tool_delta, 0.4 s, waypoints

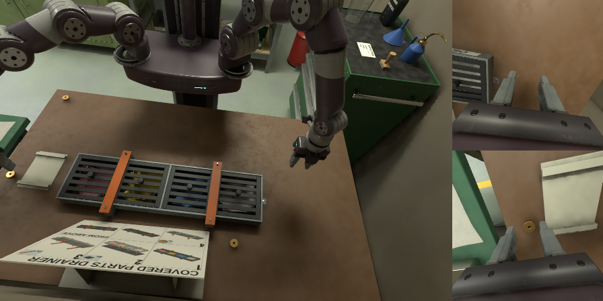R -710 752 369, 0 100 0, 100 1 -9, 44. L 308 666 376, 0 100 0, 100 0 -9, 42. Base. Camera 812, 7 85 53, 100 -8 0

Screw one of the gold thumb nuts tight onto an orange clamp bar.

R499502500 L500500500 B500500500
